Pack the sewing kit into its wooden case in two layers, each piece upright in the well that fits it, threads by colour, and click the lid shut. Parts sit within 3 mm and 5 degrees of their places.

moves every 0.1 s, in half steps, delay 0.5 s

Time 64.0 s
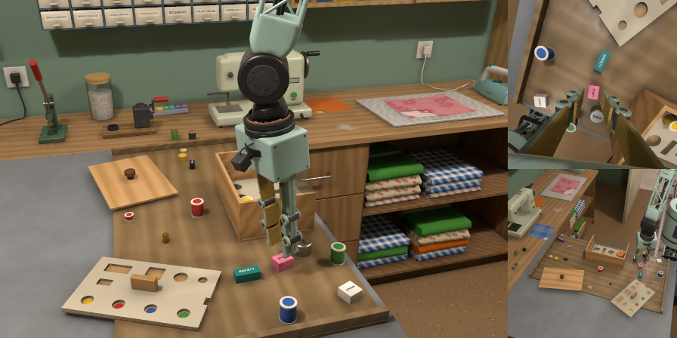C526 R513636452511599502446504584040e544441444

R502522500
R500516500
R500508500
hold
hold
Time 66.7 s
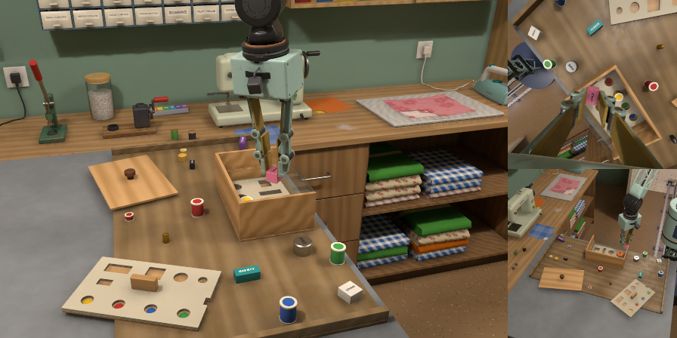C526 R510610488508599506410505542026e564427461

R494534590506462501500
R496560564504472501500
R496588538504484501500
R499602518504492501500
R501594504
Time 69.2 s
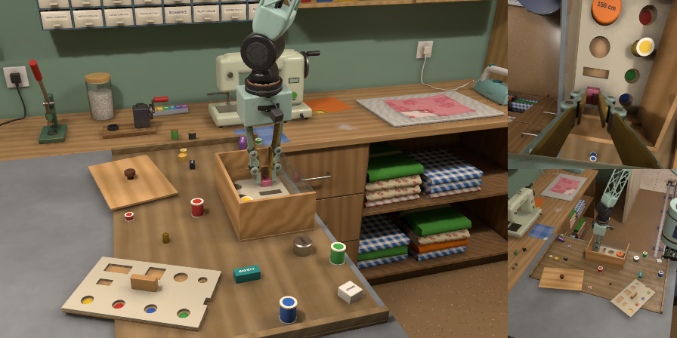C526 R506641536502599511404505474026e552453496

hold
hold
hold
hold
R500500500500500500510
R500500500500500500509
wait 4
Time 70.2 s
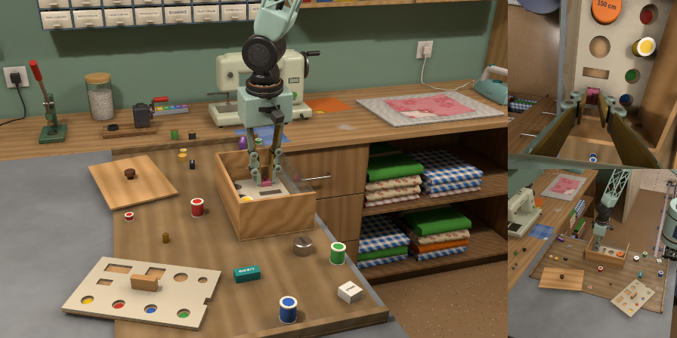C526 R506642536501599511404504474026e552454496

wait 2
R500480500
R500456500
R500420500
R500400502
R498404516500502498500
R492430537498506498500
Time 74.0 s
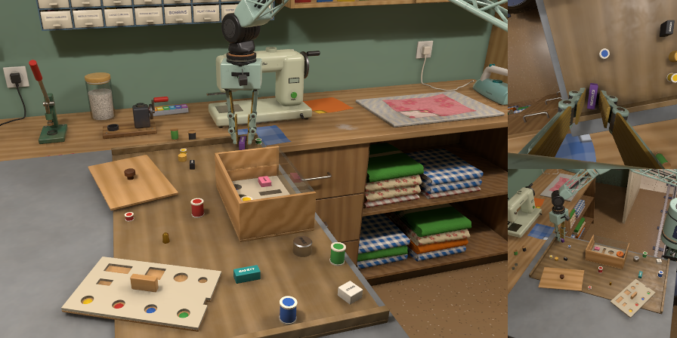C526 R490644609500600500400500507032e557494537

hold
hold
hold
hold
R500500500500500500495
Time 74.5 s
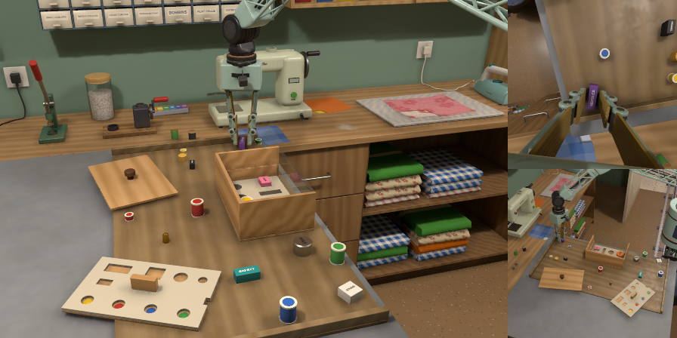C526 R490644609500600500400500507026e557494537

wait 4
R500480498500502500500
R504454490500506500500
R509418467500514500500
R513398443500524500500
R519392418498532498500
R522402400496540497500
R526430385497546495500
R528454375495552495500
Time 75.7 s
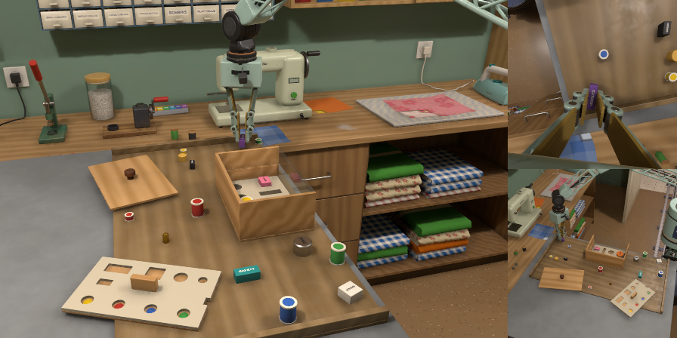C526 R491640608500600500400500509017e557490536

R529480369494554497500
R531494365494554497500
R532498363494554497500
R531502365494556497500
R531516367494556497500
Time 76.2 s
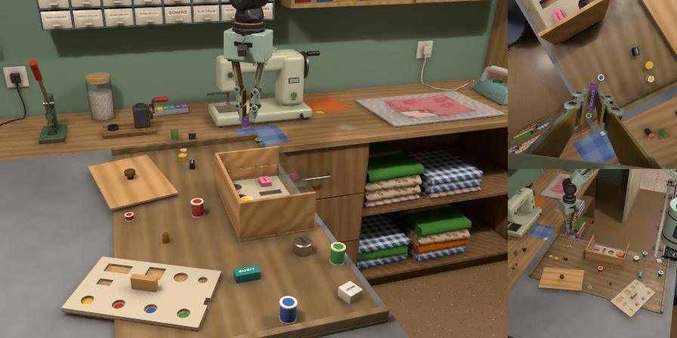C526 R496617587498600502408498539017e564461519

R529538371494552497500
R526570387494546497500
R521592406494538497500
R515594433496526499500
R511578459496516499500
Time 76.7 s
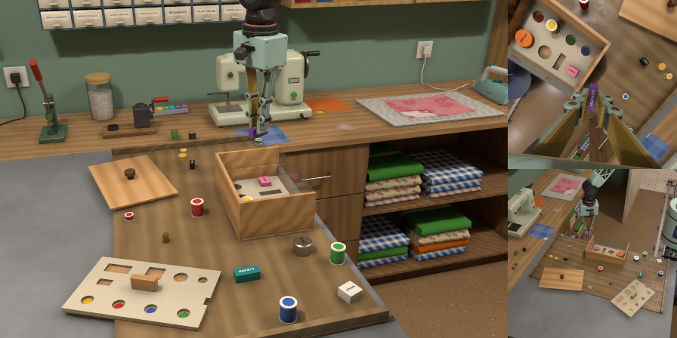C526 R503614553499600502437497578017e567443501

R505546481498508502500
R501526492
hold
hold
hold
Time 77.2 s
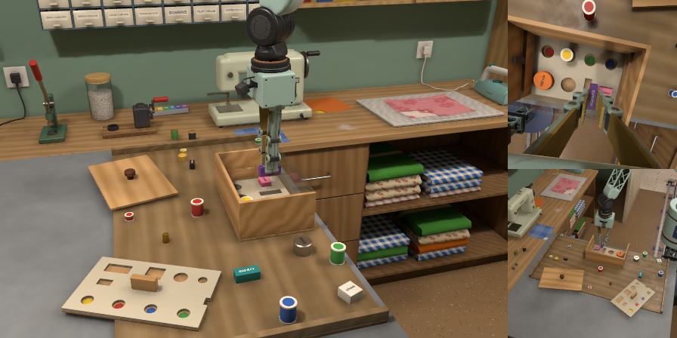C526 R509631526500600501470499595017e559445493

hold
R500502500
R500506500500502498500
R500510500
R498512500
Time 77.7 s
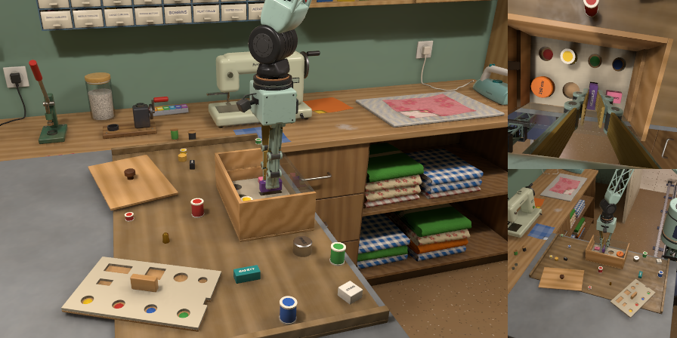C526 R510638524500600500474500596017e556449494

R500512500
R500512500
R500512500
R500512500
R500508500
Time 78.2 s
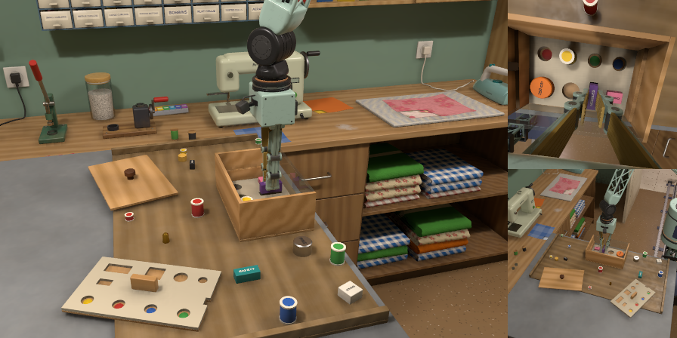C526 R510639524501600500475500597017e555449494

hold
hold
R500500500500500500510
hold
hold
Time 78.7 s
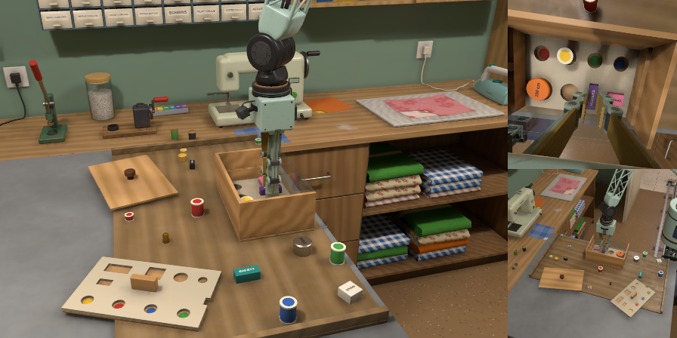C526 R510643524501600500474500597017e553452495

hold
hold
hold
R500482500
R500460498
R501426484
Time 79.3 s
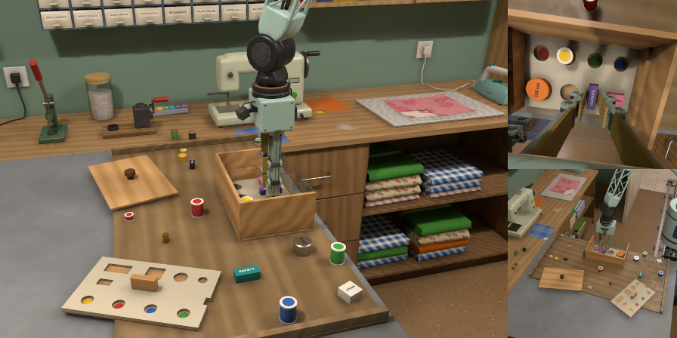C526 R510643524501600500474500597027e553452495

R502406464
R501404431500502498500
R503422403501504494500
R502456383501504492500
R502482375501502492500
R502498371501502494500
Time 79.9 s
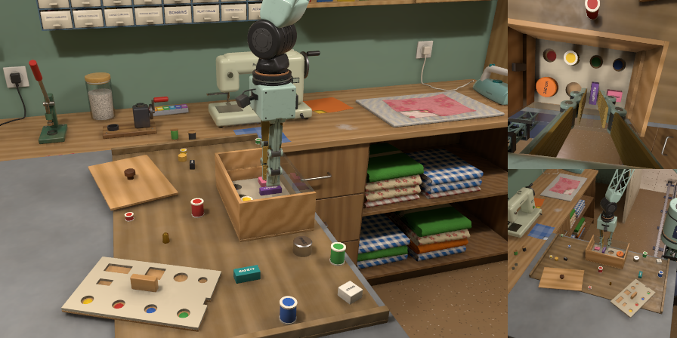C526 R510630520500600500475500597027e559442489

R503500369499504494514
R505502367499504494500
R503502369499504494500
R505502367499504494500
R503500369499504494500
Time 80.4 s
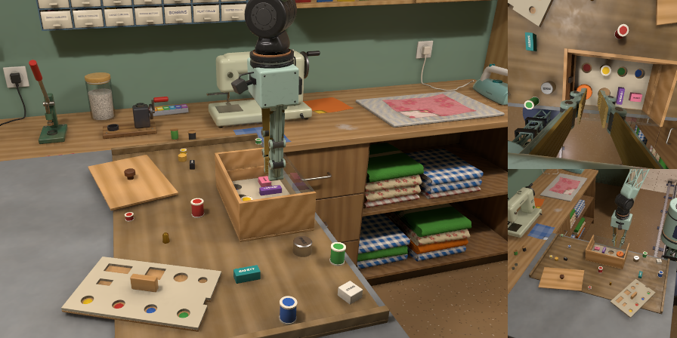C526 R510618492504600504477497597027e561431467

R504502369497504493500
R503502369497504493500
R504502369497504493500
R502506371
R502522383497502495500
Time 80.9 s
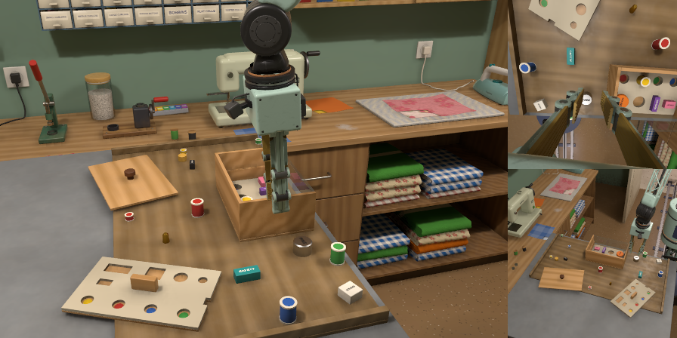C526 R511618462508600506481495598041e557429448

R504540399497504495500
R502558423497504495500
R502562448
R500548474
R500528490
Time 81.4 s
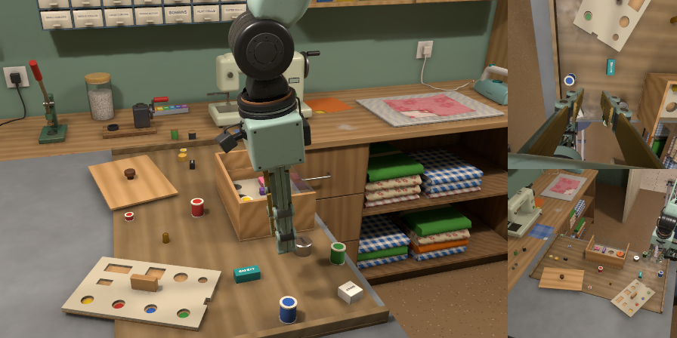C526 R512619429512599508483494598041e555429425

hold
R500504500
hold
hold
R500514502500504500500
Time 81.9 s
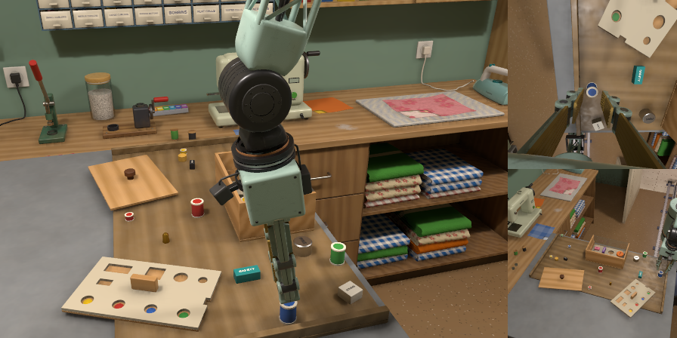C526 R512631414515599508485495599041e545438413

R499526504500508500500
R499534504500508500500
R500530502
R500524498
R500518498
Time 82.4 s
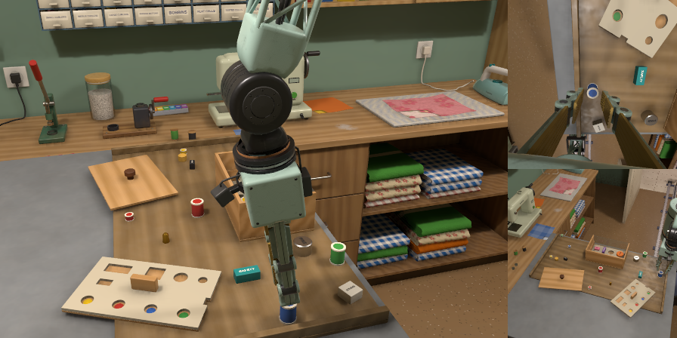C526 R512632414515599506485496599041e544439413

R500508500500500500500
hold
R500500500
R502500500500500500486
hold
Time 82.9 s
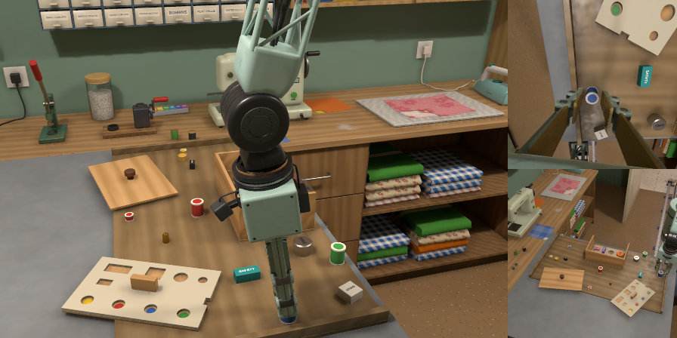C526 R512640414515599506490496599041e539445414

R500500500
hold
hold
hold
R499480506500500500496
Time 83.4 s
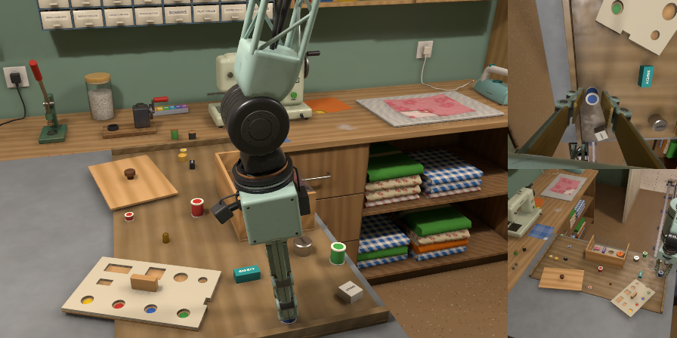C526 R512640414515599506490496599040e538446414

R496454514
R492420537500498500500
R484400562500496500500
R480396588500496498500
R476406601502496498500
R474430615504494499500
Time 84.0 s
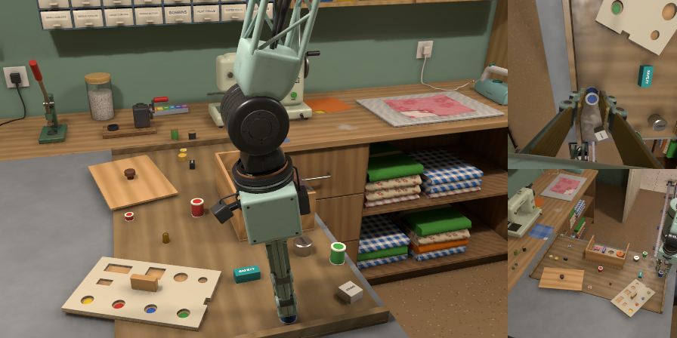C526 R512639415515599506490496599030e539445414

R472454627504494499500
R469480635506492499500
R466496636506492499500
R469502635506492501500
R470502637506494501500
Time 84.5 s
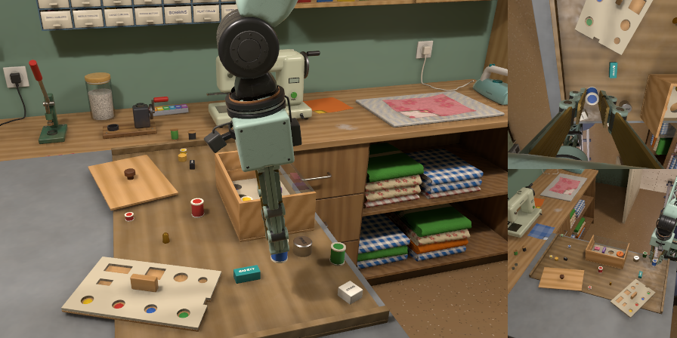C526 R508616432514599505487497599030e554429427

R468502639506494501500
R466504636508492501500
R468504637508492501500
R470500637508492503500
R468502637506492503500
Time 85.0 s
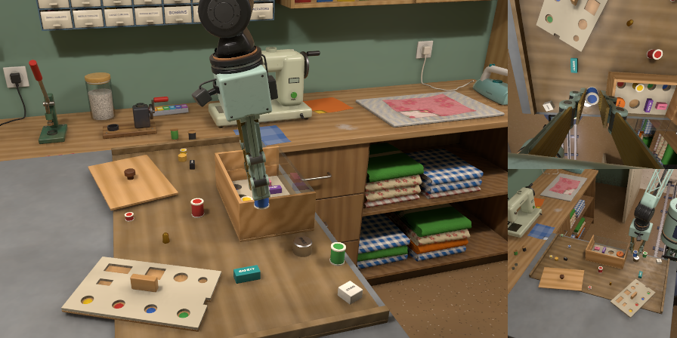C526 R501609465515599506480497598030e556430446

R469504633506492503500
R473514621506494501500
R478530602506494503500
R483562570
R489590545
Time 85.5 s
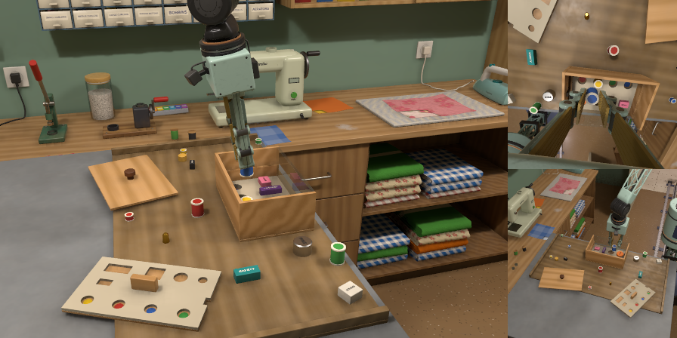C526 R493609500514599509474495597030e553437465

R495600519
R499586506
R500556500
R500532498
R502514498
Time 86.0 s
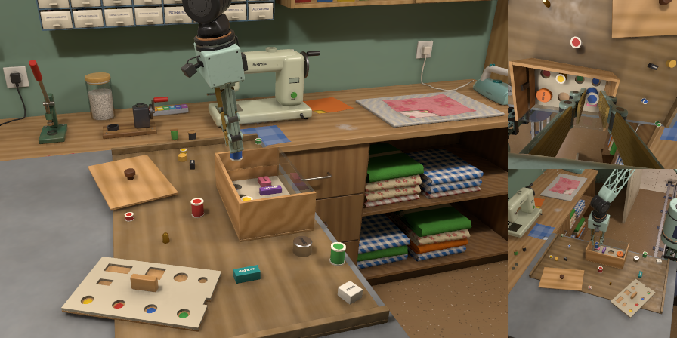C526 R486615527513599510470495595030e549448482

hold
hold
hold
R500502500
R500506500500498498500
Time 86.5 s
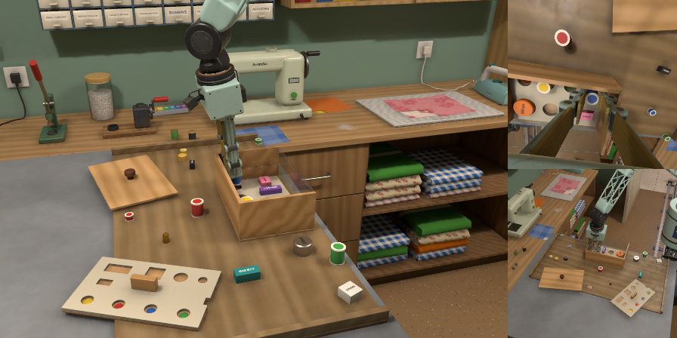C526 R486633530513598512470492595030e542459486

R500510500
R498512500
R500512500
R500512500
R500512500
R500512500
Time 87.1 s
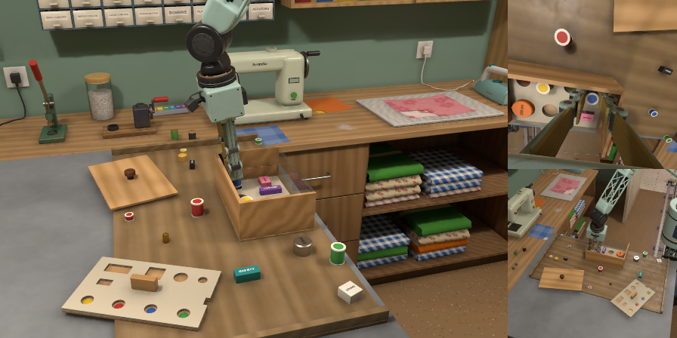C526 R486634530512598512469492595030e541459486

R500510500
hold
hold
hold
R500500500500500500510
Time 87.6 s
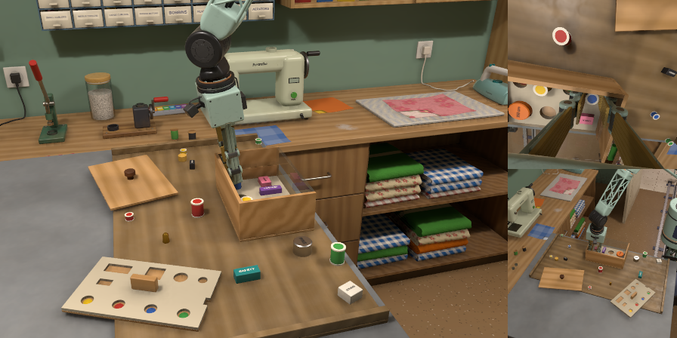C526 R486637530513598512469492595030e540461487

R500500500500500500505
hold
hold
hold
hold
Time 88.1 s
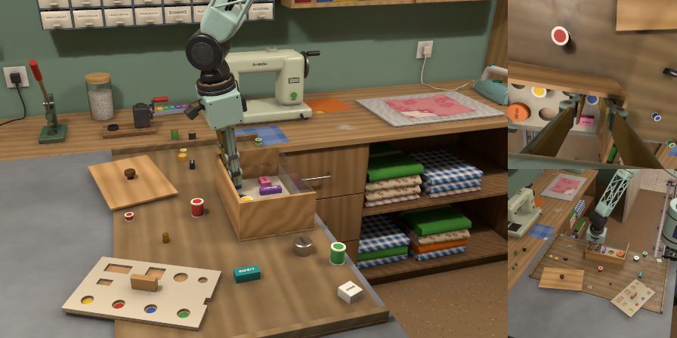C526 R486638530513598512469492595030e539462487

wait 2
R500482500
R500458500
R500420500
R499400496500500502500
R489398482495496507500
R475418466490492515500
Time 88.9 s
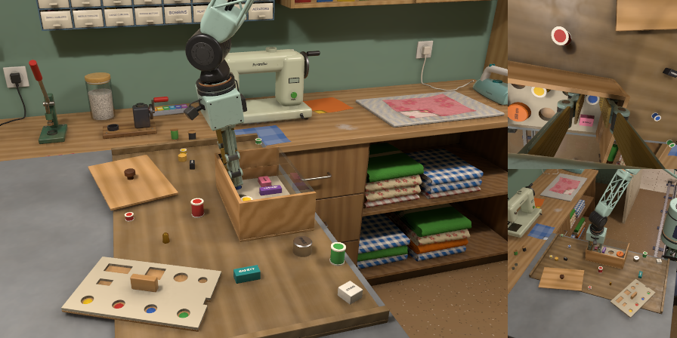C526 R486638530513598512469492595035e539462487

R458456445484488524500
R448490429479486533510
R450518431479486533500
R458538445479490529500
R465550452480490525500
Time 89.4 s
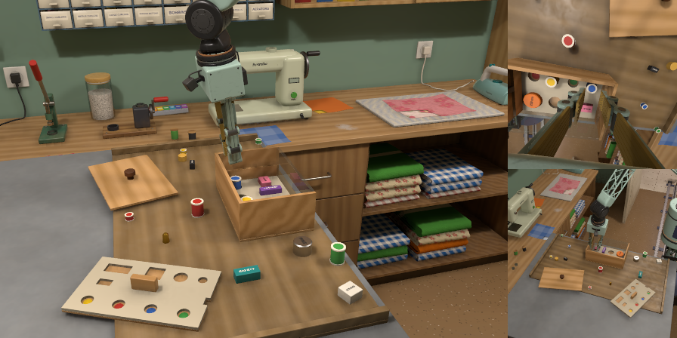C526 R484617528508599511467492594035e550446481

R468558459482492522500
R473564465485492520500
R478560474489494517500
R490540488492498511500
R499520496
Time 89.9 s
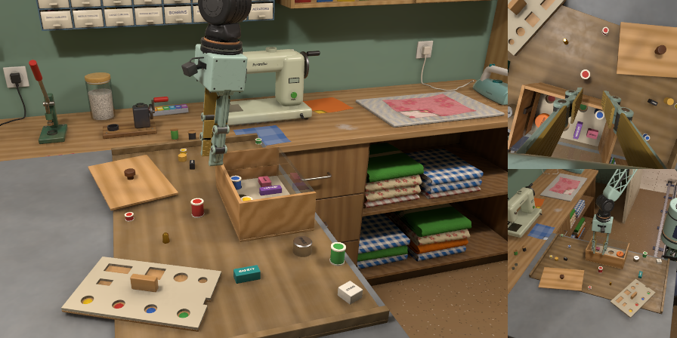C526 R474617513486599497459497591045e553443480

hold
hold
hold
hold
R500514500
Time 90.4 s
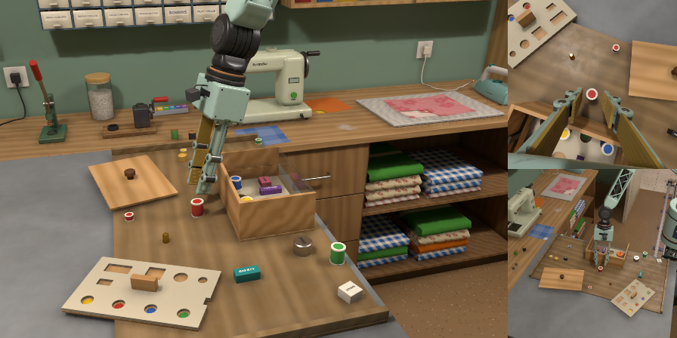C526 R468631505473595487454500589045e548451485

R500528498
R500538500
R500534500
R500524500
R500518500
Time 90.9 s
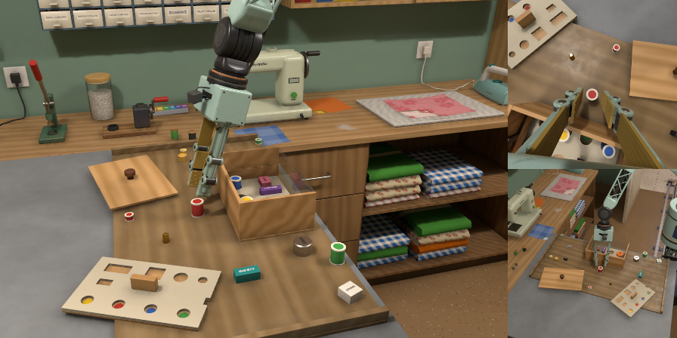C526 R468632505472595486454500589045e548452486

hold
hold
hold
R500500500500500500482
hold
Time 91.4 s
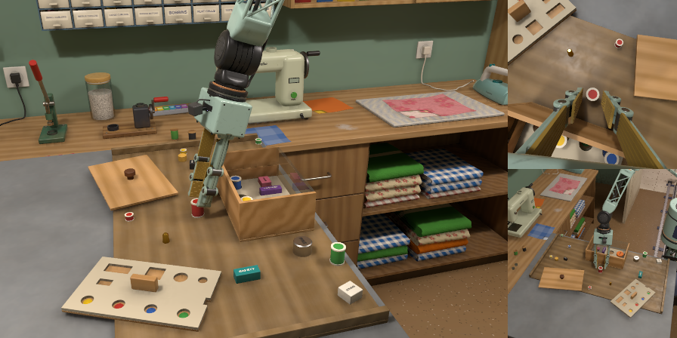C526 R468639505472595486454500589045e544457488

hold
hold
hold
hold
R500478500500500500496
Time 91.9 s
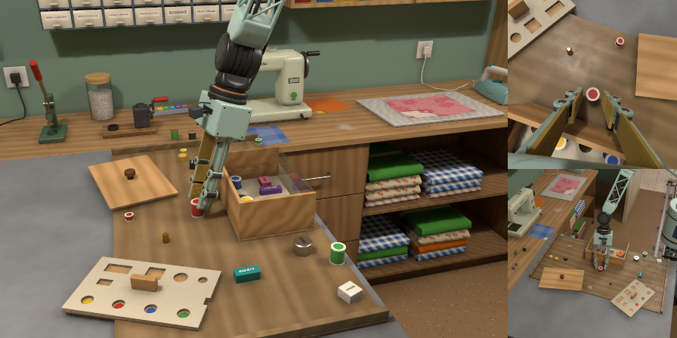C526 R468640505472595486454500589045e544458489

R502454498500498500500
R515416494500492498500
R530394487500482498500
R558386477500468498500
R582400466498454498500
R599434461498444498500
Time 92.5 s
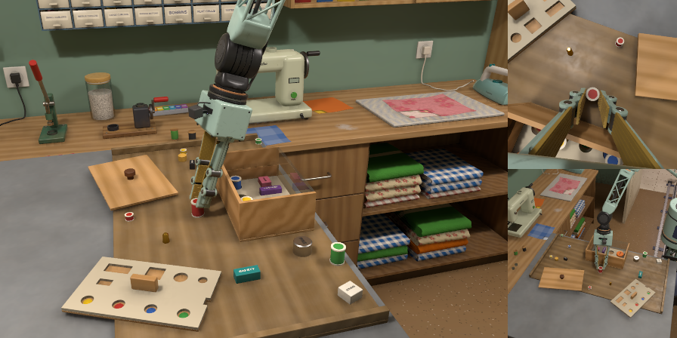C526 R467639505472595486454500589030e544457488

R606466458497440495500
R593500462497448495500
R572524469497460495500
R544562481497474495500
R522590491499486496500
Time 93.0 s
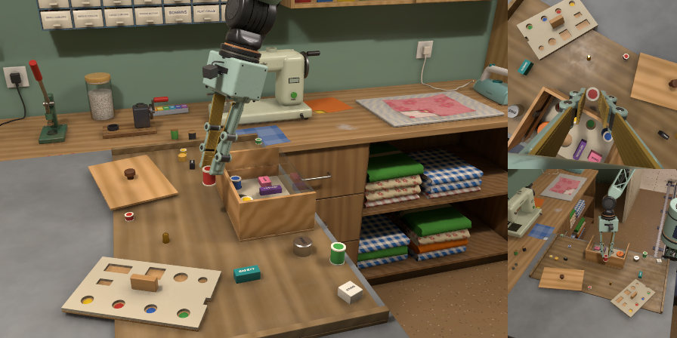C526 R478614501475595482437498577030e560438482

R506600499
R502584500
R502552500
R502528500
R502508498
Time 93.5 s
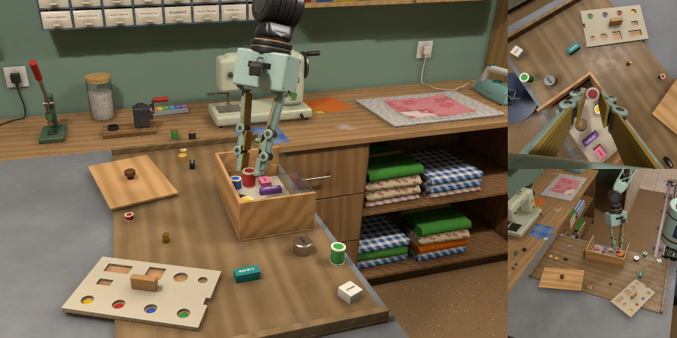C526 R499615492484595473412499547030e565434483

R500502500
hold
hold
R500502500
R500508500498500500500
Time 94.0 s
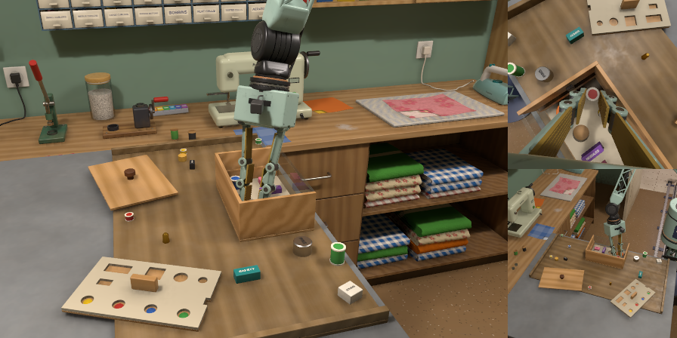C526 R500633492486595472411500545030e555446489

R500512502
R500512502
R502510500
R502512500
R500514500
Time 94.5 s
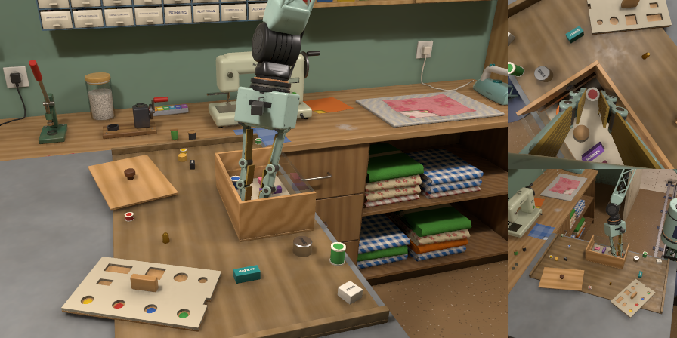C526 R500634492486595473411500545030e555446489

R500512500
R500508500
R500504500
hold
hold
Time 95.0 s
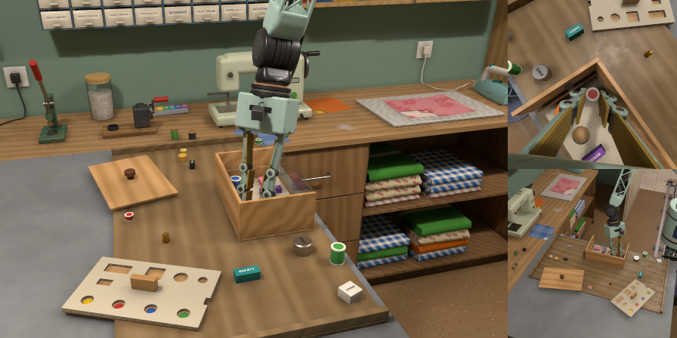C526 R500637492486595472411500545030e553449491

hold
R500500500500500500510
R500500500500500500506
hold
hold
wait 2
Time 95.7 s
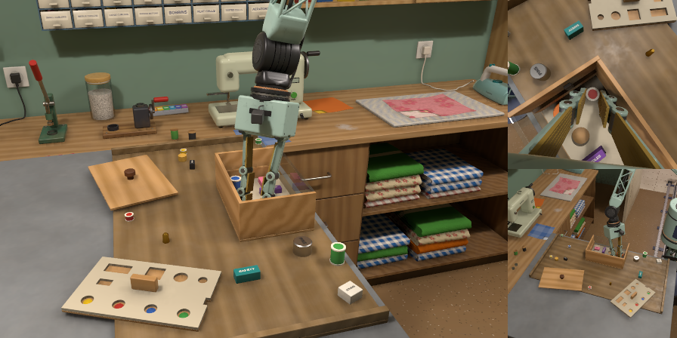C526 R500639492486595472411500545030e552450491

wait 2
R500482500
R500458500
R500424500
R502402498
R514400488505506497500
R526416478509514493500
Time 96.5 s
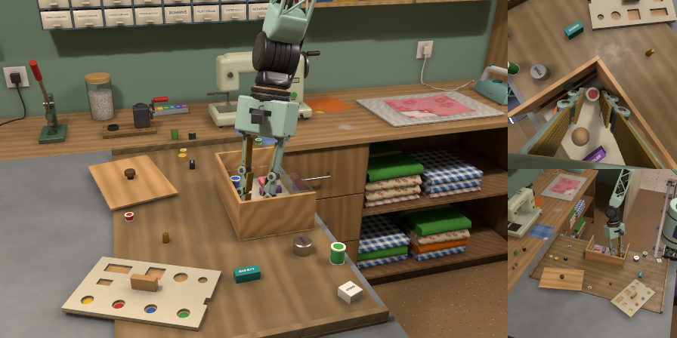C526 R500639492486595472411500545036e552450491

R538452465514520490500
R547480459516526488500
R550496453516528486500
R548498455515526484500
R545500460515524484500
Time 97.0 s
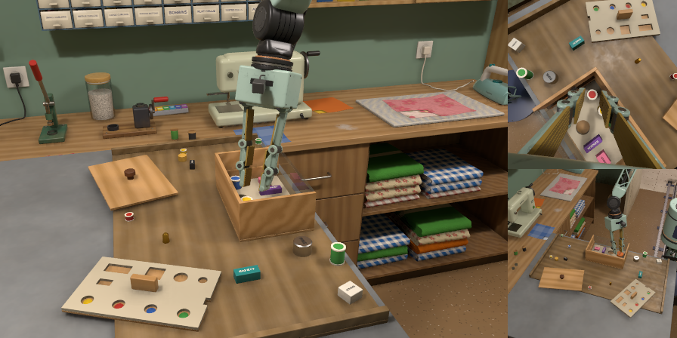C526 R501620491486595474412500547036e563436484

R542502464513524484500
R540500464513524484500
R542502462513524484509
R545506459513524482500
R547508459511526480500
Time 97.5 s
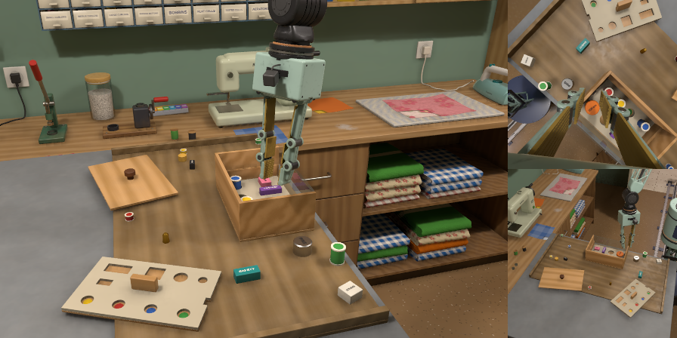C526 R512613481490599489424499565036e570424467

R547508461511528480500
R554526456512532478500
R561556445512536474500
R559576449510534473500
R547576461508528477500
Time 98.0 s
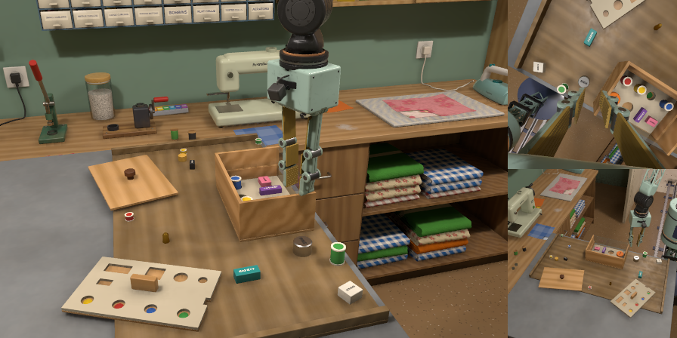C526 R524613471502600502440500580036e569421455

R530556476502518486500
R514534488499510494500
R507516495
hold
hold
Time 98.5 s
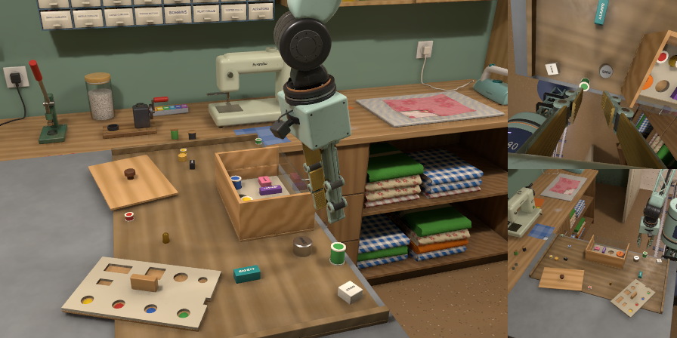C526 R538623459523597509465499594045e556429445

hold
R500512502
R500526502
R500536502500500498500
R500534500
